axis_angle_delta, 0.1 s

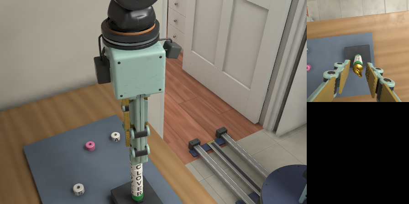R 889 -49 1062, 0 0 -100, 25 97 0, 41. Base. Camera 1093 364 1526, -40 -68 -61, -86 51 0

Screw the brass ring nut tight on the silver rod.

position: 0.0 0.0 0.0; gripper: 0.2
base: 0.0 0.0 0.0
